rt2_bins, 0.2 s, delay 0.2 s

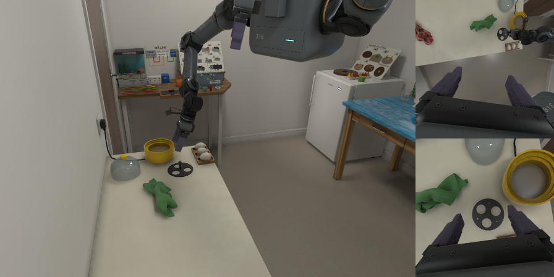R 315 -333 143, 37 -15 -92, -43 -90 -2, 94. L 320 42 643, 1 -23 -97, -68 -71 16, 94. Base. Camera 927 675 760, -55 -70 -45, -78 62 -1

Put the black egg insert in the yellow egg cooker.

0 127 128 127 127 128 128 0 128 128 128 128 128 128 0 128 128 128
